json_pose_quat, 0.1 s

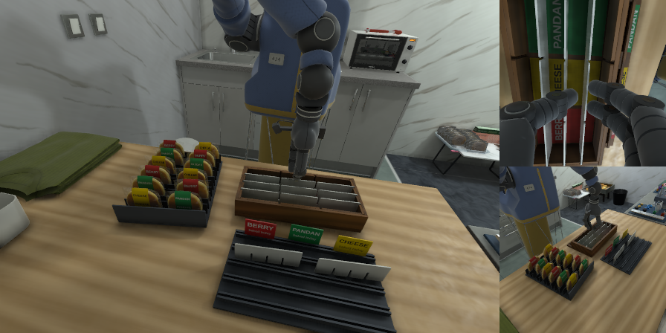R 590 137 107, -9 0 -100, -98 -18 9, 12, tips 0 -18 176, 15 16 177, -15 17 178. Base. Camera 1167 160 503, -79 -23 -57, -31 95 5
{"arm": {"position": [0.590, 0.137, 0.107], "rotation": [0.028, 0.767, -0.640, -0.034], "gripper": 0.012, "thumb": [0.000, -0.018, 0.176], "index": [0.015, 0.016, 0.177], "middle": [-0.015, 0.017, 0.178]}, "base": [0.000, 0.000, 0.000]}

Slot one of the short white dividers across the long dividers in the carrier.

{"arm": {"position": [0.635, 0.137, 0.115], "rotation": [0.029, 0.768, -0.639, -0.035], "middle": [-0.015, 0.016, 0.178]}}
